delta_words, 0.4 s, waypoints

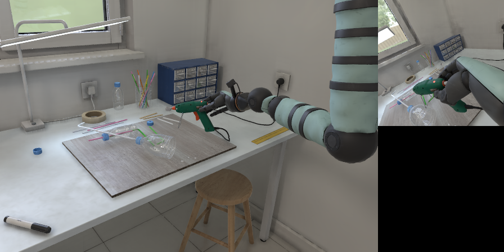R 65 367 1003, -84 52 19, 18 -8 98, 19, tips 15 30 124, 22 66 125, 5 62 125, -12 60 122, -30 59 109. Base. Camera 578, 2 40 91, 100 -4 0

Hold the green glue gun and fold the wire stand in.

R left 1 down 1 near 2 tipaway 0 close 15t505539480i498476490m500487494r501494497l500500500 B458563397
